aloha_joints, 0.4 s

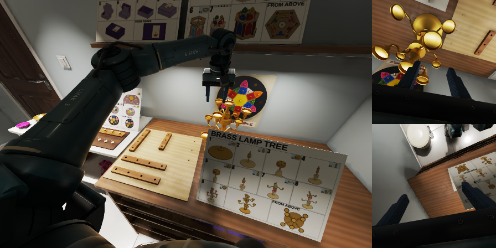R joints 157 70 -126 100 -64 115 -151, 349 -401 416, -1 0 -100, 0 100 0, 110. L joints 111 20 -97 65 -84 89 -125, 606 130 342, 26 2 -97, -19 98 -3, 56. Torso joints 411. Base. Head 25 35. Camera 109 37 556, 74 35 -57, 42 -91 0
[1.936, 0.357, -1.688, 1.128, -1.461, 1.554, -2.181, 0.50, 2.746, 1.223, -2.198, 1.753, -1.116, 2.009, -2.633, 1.00, 0.411, 0.000, 0.000, 0.000, 0.437, 0.612]

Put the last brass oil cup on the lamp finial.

[1.958, 0.604, -1.670, 1.315, -1.330, 1.734, -2.080, 0.50, 2.746, 1.224, -2.198, 1.752, -1.117, 2.009, -2.635, 1.00, 0.411, 0.000, 0.000, 0.000, 0.434, 0.612]
